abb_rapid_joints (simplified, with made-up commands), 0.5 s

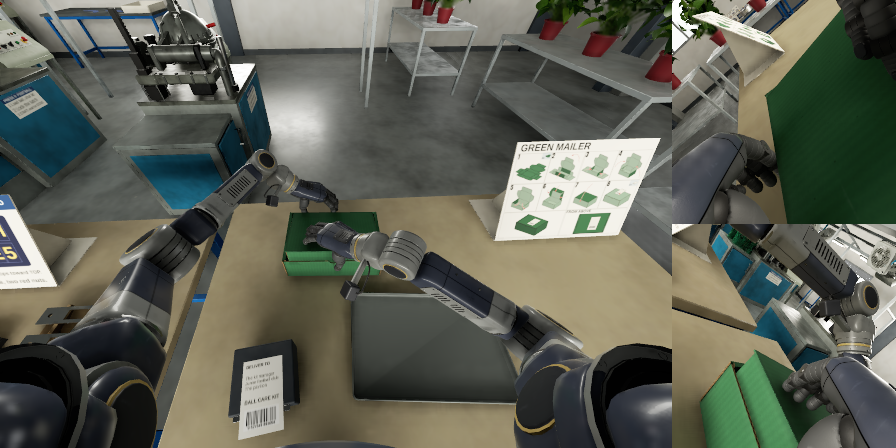R joints 45 44 -89 118 35 -54 14, 420 34 888, 22 28 -93, 58 74 35, 88, tips 14 -3 124, 21 101 125, 4 99 125, -13 97 122, -28 97 106. L joints 20 67 -68 46 103 -71 -73, 601 51 838, 1 -17 -99, -6 98 -17, 68, tips 15 -5 124, 21 -88 125, 4 -88 125, -13 -89 122, -27 -88 110. Torso joints 521. Base. Head 0 50. Camera 111 0 1378, 64 0 -77, 0 -100 0
T_ROB_R: MoveAbsJ [45.3,43.7,-89.0,118.0,34.5,-54.0,14.1], v10, fine, tool0;
T_ROB_R: g_MoveTo 87.8;
T_ROB_R: Set_thumb [14.4,-3.1,124.3];
T_ROB_R: Set_index [21.2,100.8,125.0];
T_ROB_R: Set_middle [3.8,98.6,125.4];
T_ROB_R: Set_ring [-12.9,97.1,121.7];
T_ROB_R: Set_little [-27.7,97.0,106.2];
T_ROB_L: MoveAbsJ [20.4,67.5,-68.1,45.7,103.4,-71.2,-73.4], v10, fine, tool0;
T_ROB_L: g_MoveTo 67.5;
T_ROB_L: Set_thumb [15.4,-5.4,124.4];
T_ROB_L: Set_index [21.1,-88.0,125.3];
T_ROB_L: Set_middle [3.7,-87.8,125.1];
T_ROB_L: Set_ring [-12.8,-88.9,121.5];
T_ROB_L: Set_little [-26.7,-87.7,109.6];
Set_torso [521.4];
Set_base [0.0,0.0,0.0];
Set_head [0.1,50.0];

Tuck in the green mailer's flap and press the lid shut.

T_ROB_R: MoveAbsJ [45.6,43.3,-91.1,117.7,34.2,-56.9,14.4], v60, fine, tool0;
T_ROB_R: g_MoveTo 90.9;
T_ROB_R: Set_thumb [14.9,-5.8,124.3];
T_ROB_R: Set_index [21.2,98.1,126.0];
T_ROB_R: Set_middle [3.8,100.0,125.3];
T_ROB_R: Set_ring [-12.9,100.1,121.7];
T_ROB_R: Set_little [-27.7,99.6,105.1];
T_ROB_L: g_MoveTo 68.0;
T_ROB_L: Set_thumb [15.1,-5.4,124.4];
T_ROB_L: Set_index [21.2,-88.6,125.3];
T_ROB_L: Set_middle [3.7,-88.0,125.2];
T_ROB_L: Set_ring [-12.7,-89.1,121.5];
T_ROB_L: Set_little [-27.3,-90.8,108.3];
